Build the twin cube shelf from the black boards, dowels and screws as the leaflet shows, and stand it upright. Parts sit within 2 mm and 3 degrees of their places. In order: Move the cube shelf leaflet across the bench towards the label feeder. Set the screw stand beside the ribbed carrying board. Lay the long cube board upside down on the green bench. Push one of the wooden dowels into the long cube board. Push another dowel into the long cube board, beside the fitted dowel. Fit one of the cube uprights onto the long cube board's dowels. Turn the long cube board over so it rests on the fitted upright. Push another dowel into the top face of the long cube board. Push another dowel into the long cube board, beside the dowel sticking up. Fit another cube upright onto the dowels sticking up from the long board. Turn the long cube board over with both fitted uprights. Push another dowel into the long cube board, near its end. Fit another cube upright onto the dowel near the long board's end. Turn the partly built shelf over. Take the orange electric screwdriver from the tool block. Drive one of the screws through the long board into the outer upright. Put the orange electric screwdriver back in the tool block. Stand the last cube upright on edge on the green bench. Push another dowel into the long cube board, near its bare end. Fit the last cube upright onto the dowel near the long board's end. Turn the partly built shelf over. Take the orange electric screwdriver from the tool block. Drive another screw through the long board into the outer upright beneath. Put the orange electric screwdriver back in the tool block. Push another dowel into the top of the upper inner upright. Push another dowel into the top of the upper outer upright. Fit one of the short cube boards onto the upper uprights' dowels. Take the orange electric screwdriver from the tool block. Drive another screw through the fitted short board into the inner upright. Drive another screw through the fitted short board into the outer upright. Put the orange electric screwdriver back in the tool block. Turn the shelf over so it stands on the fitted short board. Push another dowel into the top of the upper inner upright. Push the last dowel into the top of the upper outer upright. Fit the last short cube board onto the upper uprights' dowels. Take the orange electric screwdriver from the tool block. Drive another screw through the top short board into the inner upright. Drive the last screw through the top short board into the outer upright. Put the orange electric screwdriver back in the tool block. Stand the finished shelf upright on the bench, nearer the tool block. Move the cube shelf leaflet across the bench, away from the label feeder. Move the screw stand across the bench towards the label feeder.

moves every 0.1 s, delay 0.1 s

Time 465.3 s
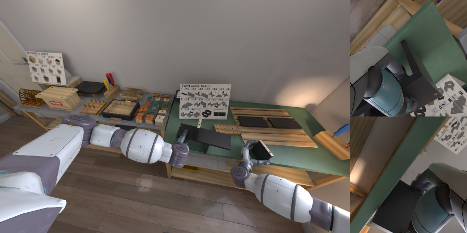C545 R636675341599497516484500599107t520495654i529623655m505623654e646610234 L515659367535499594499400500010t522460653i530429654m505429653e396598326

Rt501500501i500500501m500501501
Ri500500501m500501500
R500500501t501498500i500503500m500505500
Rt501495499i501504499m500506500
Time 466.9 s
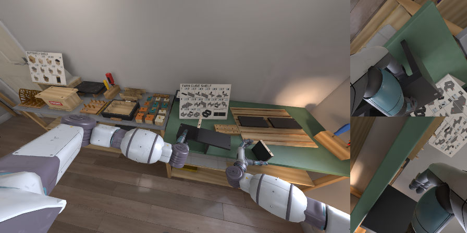C545 R627673340599497516484500599119t521486651i530629653m506630654e644613234 L515659367535499594499400500010t522459653i530429654m505429653e396598326

hold
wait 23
Ri498500500m500484500
Ri495500500m500453489
Ri493500500m501432461
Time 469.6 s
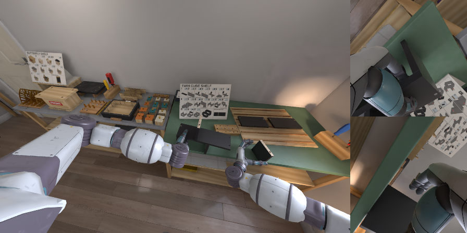C545 R627673340599497516484500599119t521486651i529630653m506621654e644613235 L515659367535499594499400500010t522459653i530429654m505429653e396598326

Ri493500499m502443442
Ri496499500m502471452
hold
Rm501499493 Lt500485495i500507498m501507497
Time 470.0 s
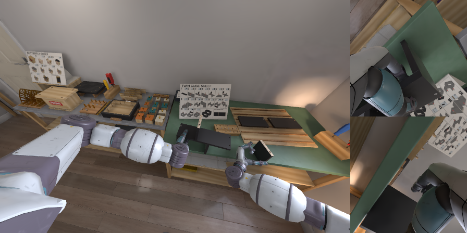C545 R627673340599497516484500599085t521486651i522627654m508555597e644613235 L515659367535499594499400500010t522459653i530429654m505429653e396598326

hold
hold
R499497499500500502500t500509502i500498501
R497493497500500505500t500512502i500495502
R494487494500499509500t500514501i500492501
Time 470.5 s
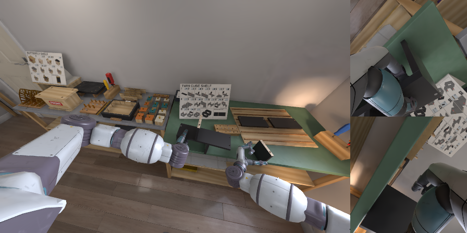C545 R627672340599499516484499599081t521490652i522628653m509555594e644613234 L515659367534499594499400500010t522460653i530429655m506429653e396598325

R491482492499499513500t500512500i500490501e513483492
R490478492499499516500t500511500i500490500e516479491
R489476493499499518500t500511500i500493499
R490477495498499519500t500510496i499494499
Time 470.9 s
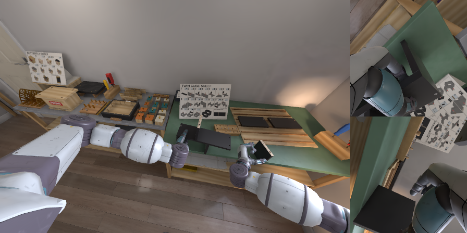C545 R623665337597518517483497598058t521506653i522614655m509555594e649606231 L515659367535499594499400500010t522460653i530429655m506429653e396598325

R491477498498499519500t501511489i499492500
R492480502498499519500t502511483i500490496
R493483505498499519500i501489491
R495486510498499519500t501506490i502491486
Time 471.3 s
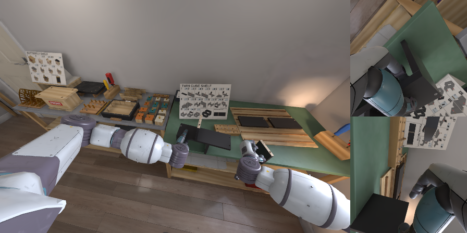C545 R619657336588544518482495598038t523521640i521603653m509555594e655598227 L515659367534499594499400500010t522460653i530429655m506429653e396598325

R497489515497498519500t501507495i503492484
R499492520497498519500t500510497i502492489
R500494525497498520500t500511499i502491494e507482504
R501498530497498520500t500506500i501490499e505486507
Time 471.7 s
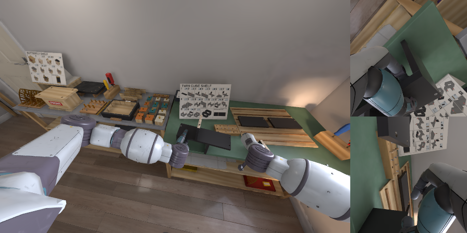C545 R617654343573566518481494598023t524530633i525591636m509555594e658591226 L515659367534499594499400500010t522460653i530429655m506429653e396598325

R502500534497498520500i501489500e502490510
R503504538496498520500t500501500i501489500
R504505542496498519500t500505500i501495500
R504508546496498519500
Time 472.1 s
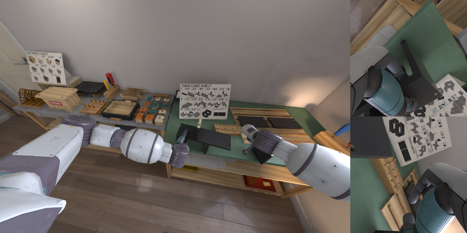C545 R616656359550586515480495598010t524536633i526577635m509555594e658587232 L515659367534499594499400500010t522460653i530429655m506429653e396598326

R503510548496498519500t501502498i501495498m500500498
R502511549497499519500t500497500i500499500m500500499
R501511549497499519500t500499500i500498500e488506533
R498512547497499519500t500503501
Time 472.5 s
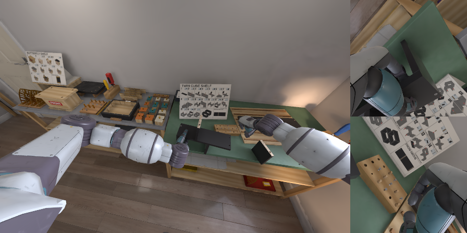C545 R616660376528595511480495598008t524537633i527575635m509555592e655590241 L515659367534500594499400500010t522460653i530429655m506429653e396598325

R496512545497499518500
R495518536498499516500t501506498i501494498m500500499
R495521528499500512500t501512494i502488494m500500496
R497523516499500507500t500501500i500499500m500500501
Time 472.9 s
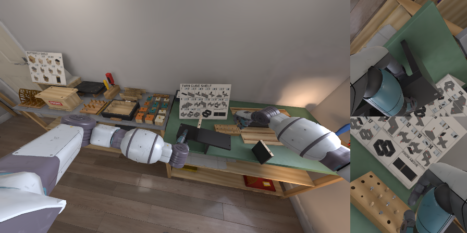C545 R613666392505600506480495598001t525542632i527572634m509555592e649593254 L515659367534500594499400500010t522460653i530429655m506429653e396598325

R498521508500500504500t499497502i499506502
R500515502m500500502
R500508500m500500501
R500502500i500501501
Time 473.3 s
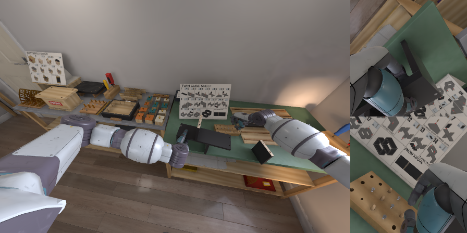C545 R612673396499600506481494598003t524541633i527575635m509555593e645597259 L515659367534500594499400500010t522460653i530429655m506429653e396598325

hold
hold
hold
R500503500
R500506501
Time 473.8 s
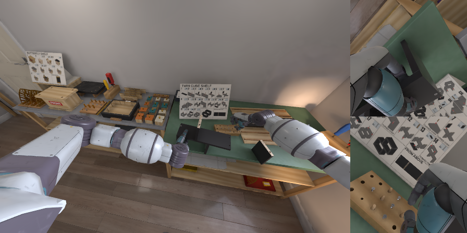C545 R612673396499600506481494598004t524541633i527575635m509555593e645597259 L515659367534500594499400500010t522460653i530429655m506429653e396598325

R501511501
R501513501
R501515500
R500514500
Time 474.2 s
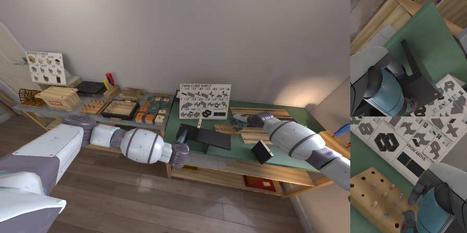C545 R612678396499600506481494598004t524541633i527575635m509555593e644599259 L515659367534500594499400500010t522460653i530429655m506429653e396598325

R500511499
R500508500
R500504500 Lt501484496
hold
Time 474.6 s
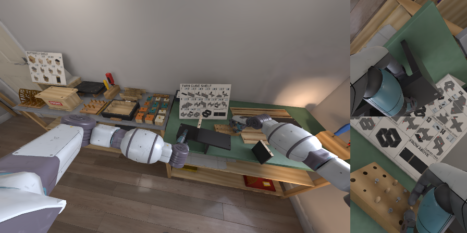C545 R612682396499600506481494598004t524541633i527575635m509555593e642601260 L515659367534500594499400500010t522460653i530429655m506429653e396598325

R500501500
hold
hold
hold
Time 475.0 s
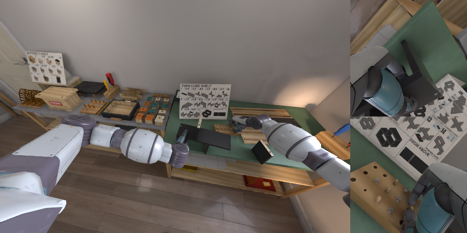C545 R612682396499600506481494598004t524541633i527575635m509555593e642601260 L515659367534499594499400500010t522459653i530429655m506429653e396598326

Rt500502500i500498500
Rt500505500i500495500
Rt500505500
Rt500504500i501495500
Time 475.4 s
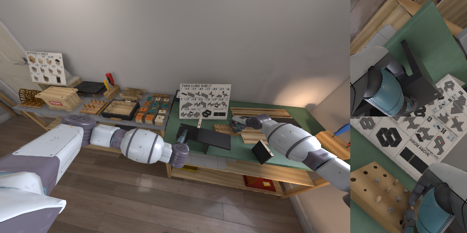C545 R612682396499600506481494598000t524545633i527571635m509555593e642601260 L515659367534499594499400500010t522459653i530429655m506429653e396598326

Rt500503500i501495500
Rt500500499i500499499m500500499
Rt500502498i500497498m500500497
Rt501505497i501496497m500499496
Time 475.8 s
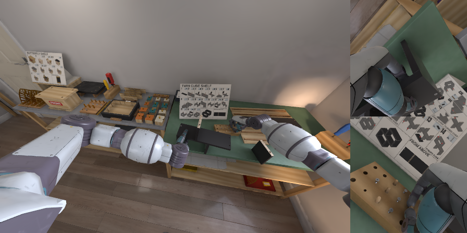C545 R612682396499600506481494598000t524545633i527570635m509555593e642601260 L515659367534499594499400500010t522459653i530429655m506429653e396598326

Rm500499496
Rt501505498i501495498m500500496
Rt501505498m500500496
Rm500500496
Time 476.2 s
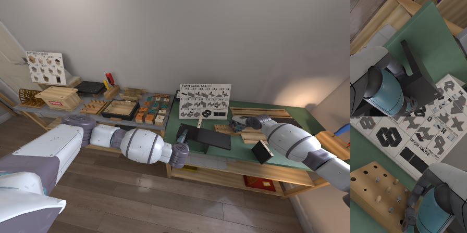C545 R612682396499600506481494598000t524546632i528569635m509554587e642601260 L515659367534499594499400500010t522459653i530429655m506429653e396598325

Rm500500496
hold
Rm500500496
R500499500
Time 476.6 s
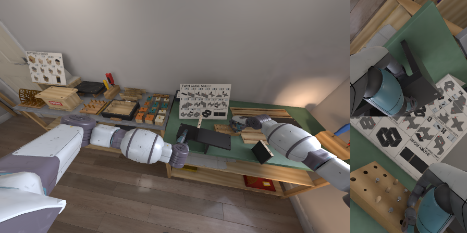C545 R612682396499600506481494598000t524546632i528569635m509554582e642601260 L515659367534499594499400500010t522459653i530429655m506429653e396598325

R500498500
R500496500t501506498m500501498
R500494500
R500491500
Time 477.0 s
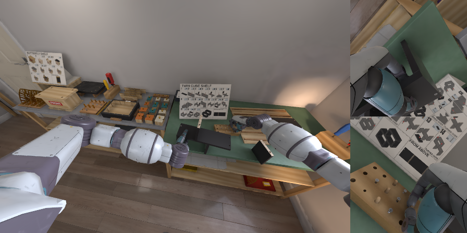C545 R612681396499600506481494598000t524546633i528569635m509555580e642601260 L515659367534499594499400500010t522459653i530429655m506429653e396598325

R500487500e505492500
R499484499
R498480496
R495476490500498500500
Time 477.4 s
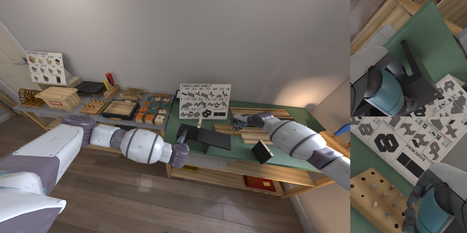C545 R612675396499600506481494598000t524546633i528569635m509555579e644598259 L515659367535499594499400500010t522459653i530429655m506429653e396598325

R490473482500496500500
R484472473500495500500
R480473466500494501500
R478474463500494501500
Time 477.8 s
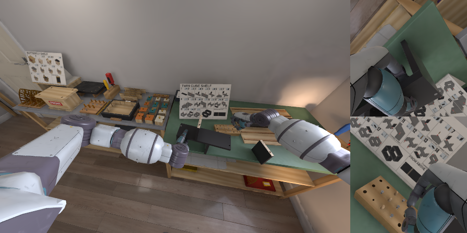C545 R606663385499600507474493596000t524546633i528569635m509555579e651592250 L515659367535499594499400500010t522459653i530429655m506429653e396598325

R478475462500493501500
R477475462500493501500e516480476
R478474462500493501500
R477475461499493501500
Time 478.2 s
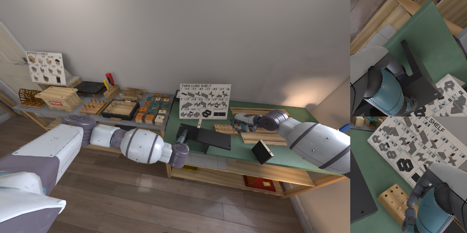C545 R598653372499600508467492594000t524546633i528569635m509555579e656587242 L515659367535499594499400500010t522459653i530429655m506429653e396598325

R476477460499493501500
R476480459500492501500
R475485458500492501500
R476491460500493501500
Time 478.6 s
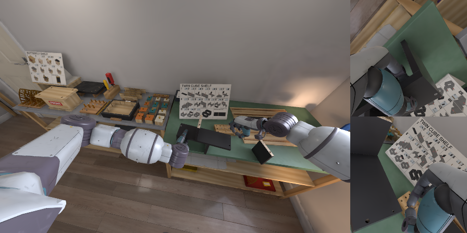C545 R588644355498600509457491590000t524546633i528569635m509555579e661580233 L515659367535499594499400500010t522459653i530429655m506429653e396598325

R480499467499494501500
R485506475499495501500
R491511485
R496512493
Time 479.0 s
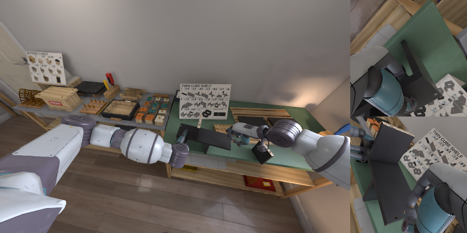C545 R580645342497600509450491586000t524546633i528569635m509555579e663576225 L515659367535499594499400500010t522459653i530429655m506429653e396598326

R499509498499499501500
R499505500
hold
hold
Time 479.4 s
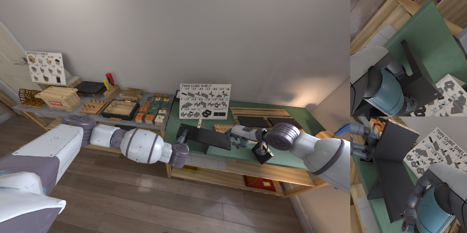C545 R580647342496600508450491586000t524546633i528569635m509555579e663577225 L515659367535499594499400500010t522459653i530429655m506429653e396598325

hold
R501503501501500500500
R501506501
R501508501
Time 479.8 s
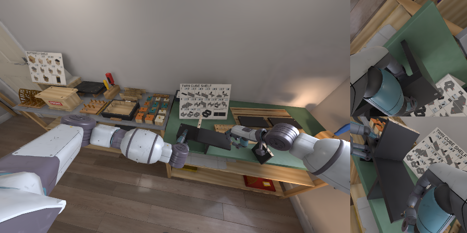C545 R580648342496600509450490586000t524546633i528569635m509555579e663577225 L515659367535499594499400500010t522459653i530429655m506429653e396598325

R500507501
R500506501
R500505501
R500504501
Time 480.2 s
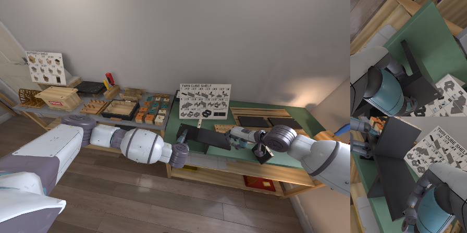C545 R580651343496600509450490586000t524546633i528569635m509555579e662579225 L515659367535499594499400500010t522459653i530429655m506429653e396598325

R499503501 Lt502485495
R500503501
R500503501
R500503500
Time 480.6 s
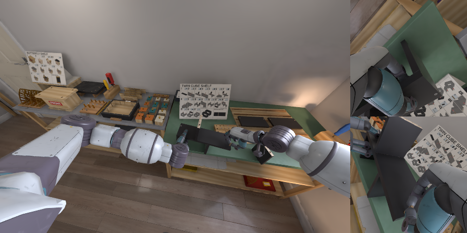C545 R580652343496600509450490586000t524546633i528569635m509555579e662579225 L515659367535499594499400500010t522459653i530429655m506429653e396598325

R500502500
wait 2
Rt503510495i502491496m500500501 Lt503476491i499513495m501510495
Rt504517491i503485492 Lt504466486i499520492m501513494
Rt504519490i503483490 Lt504465485
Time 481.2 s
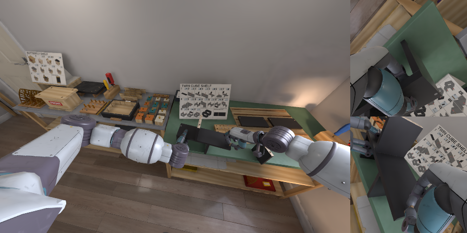C545 R580653343496600509450490586000t524546633i528569635m509555580e662580226 L515659367534499594499400500009t522459653i529429655m506429653e396598326

R500502500t504519489i503482489m500501499 Lm500513493
R500504500 L500501500
R500507500t504519489 L500502500i500520491
R499510500
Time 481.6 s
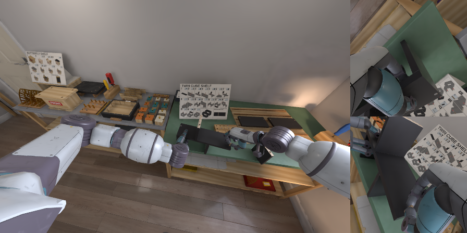C545 R580653343496600509450490586000t525547633i528569635m509556579e662580226 L515659367534499594500400500009t522459653i529430655m505430653e396598326

R499511500 L500504500
R500512500
R500513500 L500505500
R499514500t503519490e499502502 L500505500
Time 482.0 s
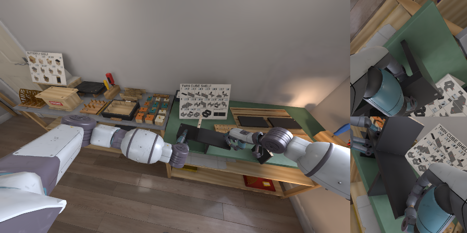C545 R580655344496599509450490586000t525547632i529569635m509556579e662581226 L515659368534499594499400499009t522460653i530431654m505430653e396599326

R499514500 L500506500
hold
hold
R500506500 L500503500i499517493m502511495
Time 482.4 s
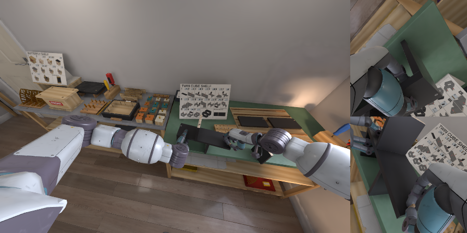C545 R580657344496599509450490586000t523547631i529569635m509556579e662581227 L515660368534499594499400499009t522461653i530432654m505431652e397599326

R500502500 L500501500
R500498501 L500499500
R500496501 L500499500
R500496501 L500499500
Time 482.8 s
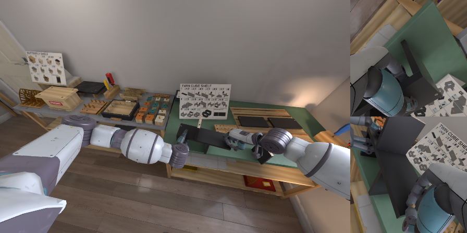C545 R580656343496600508450491586000t523547632i529569635m509556579e662580226 L515659367535499594499400500009t522460653i529431654m507431653e396598325

hold
hold
hold
hold
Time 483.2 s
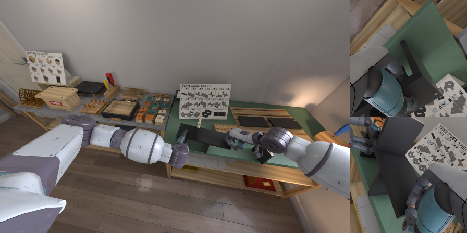C545 R580655343496600509450490586000t523547632i528569636m509556579e662580226 L515659367535499594499400500009t522459653i529430654m507430653e396598325

R500500499
Rt502510495i501490494 Lt503470488i500515494m500510495
Rt500499500i500499500 Lt502474491i500512496m500509496
Ri500501500 Lt502477492i500510496m500508496
Rt500499500 Lt502479493i500509497
Rt500499499i500501499 Lt502481494
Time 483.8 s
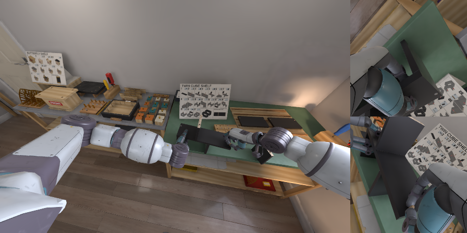C545 R580655343496600509450490586000t523546633i528570636m509556579e662580226 L515659367535499594499400500009t522459653i530429655m506429653e396598325

Ri500501500 Lt501482494i500509497m500508496
Rt501495500i500505500m500500501 Lt501483495m500507497
Ri499506500m500499506
Rm500500507 Lt501484495i499508497
Ri498501500m500500507
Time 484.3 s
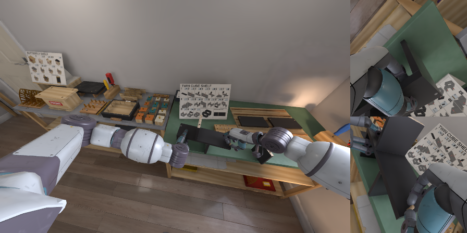C545 R580655343496600509450490586005t524541633i528576636m509555584e662580226 L515659367535499594499400500010t522459653i530429655m506429653e396598326

R500500500m500500507
R500499500m500499506
R500495500m500499505
R499491499
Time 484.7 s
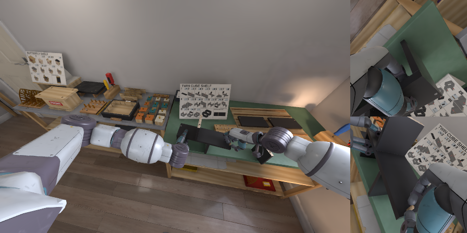C545 R580655343496600509450490586005t524540633i526576636m509555591e662580226 L515659367535499594499400500010t522459653i529429655m506429653e396598326

R500484500
R500478500
R500476500
R499480500
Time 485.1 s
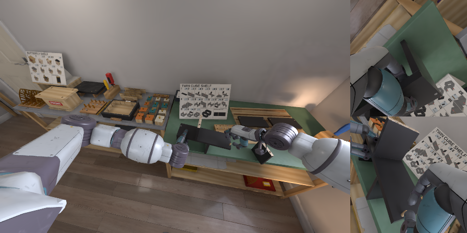C545 R580646343496600509450490586005t524540633i526576636m509554592e663576226 L515659367535499594499400500010t522459653i529429655m506429653e396598326

R500487500
hold
R500498500
hold
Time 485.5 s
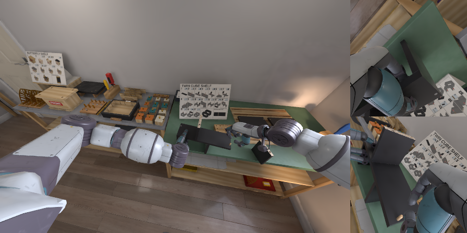C545 R580643343496600509450490586005t524540633i526576636m509554592e663575225 L515659367535499594499400500010t522459653i529429655m506429653e396598326

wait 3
L500499500
Lt501485495i500507498
hold
hold
Rt500499502i500502502m500500501
Rt501492509i498513512m499500513
Rt500474520i499532519m497517542
Rt501460519i501545515m497545557
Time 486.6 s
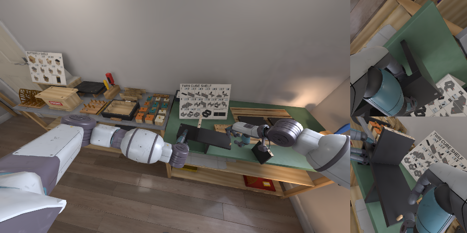C545 R580642343496600509450490586021t525531643i524590649m508555609e663575225 L515659367535500594500400500010t522459653i529429655m506429653e396598326

Rt498459510i504538505m498570546
Rt498471501i505521499m500553521
Rt497484497i504508498m500532502
Ri502503499m500515499
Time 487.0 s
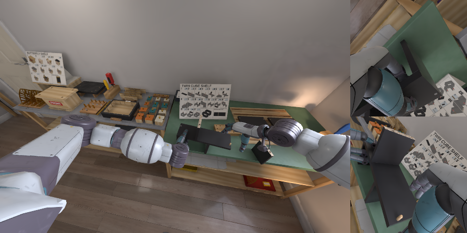C545 R580642343496600509450490586113t523490653i529628654m506619655e663575225 L515659367535500594500400500010t522459653i529429655m506429653e396598326

Rm500509500
hold
R501501500t500508501i500499500m500494500
R504501500500498499500t500511502i500496500m500489500
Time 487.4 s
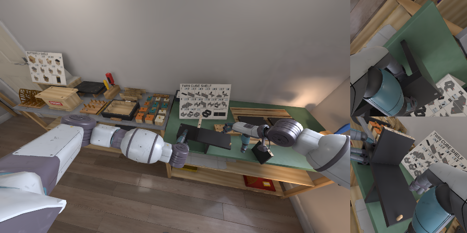C545 R580643343496600509450490586119t521488652i530625655m506629654e663575225 L515659367535500594500400500010t522459653i529429655m506429653e396598326

R509501499501495499500t500514501i500493499m500488500
R515501499501491499500t500512500i500495498m500489500
R520502498501488499500t500512500i500497498m500490500 L500500500
R525502498501485498500t500511500i500496499m500489500
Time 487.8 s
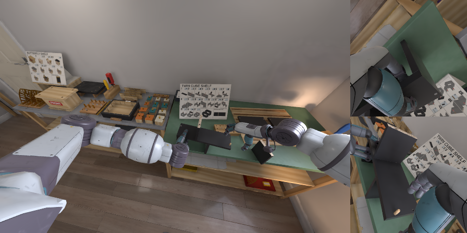C545 R585643343497599510442490581093t522503653i530616655m506616654e664573224 L515659367535500594500400500010t522459653i529429655m506429653e396598326

R528502498501484498500t500511500i500493500m500489500
R529502498501483498500t500511500i500490500m500489500
R529502498502483498500t500511500i500489500m500489500
R529502498502483498500t500510500i500489500m500489500
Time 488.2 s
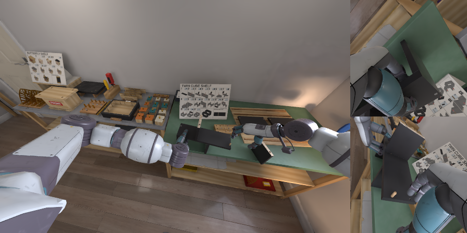C545 R597644342497599512423491563066t522517653i530606655m506600654e665569221 L515659367535500594500400500010t522459653i529429655m506429653e396598326

R529502498501483498500t500508500i500489500m500489500
R529502499501483498500t500506500i500489500m500495500
R529503499501482498500t500501500i500494500m500496500
R529503499501482498500t500501500i500495500e500501506
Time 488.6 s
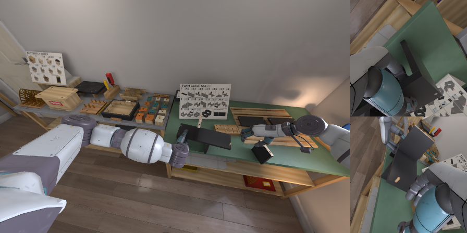C545 R608644342497599514411491545047t522525653i530594655m506591654e665569221 L515659367535500594500400500010t522459653i529429655m506429653e396598326

R529503498501483497500t500499500i500499500m500499500
R529502498502483497500t500504499i500496499m500498499
R528501498502483497500t500501500i500498500m500499500
R529503498501483497500t500502500i500498500
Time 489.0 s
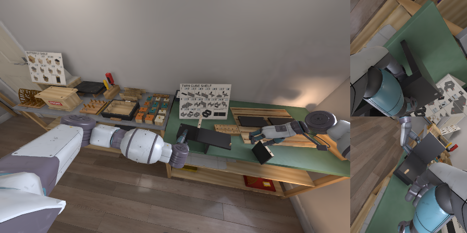C545 R621645340496599517402493518042t522527653i530590654m506589654e665570223 L515659367535500594500400500010t522460653i529429655m506429653e396598325

R529503498501483497500t500499501i500501501m500501501
R528503499501483497500i501500500
R526504499501485497500i500499500
R521507499500487497500i500499500
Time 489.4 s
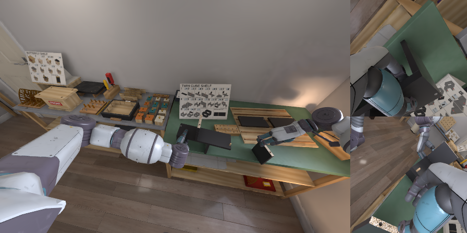C545 R631646340495598518400496497044t521526654i530590655m506589655e664572226 L515659367535500594500400500010t522460653i529429655m506429653e396598325

R516509498500491498500t500501500
R510510499499495498500
R505508499499497498500
R501505500
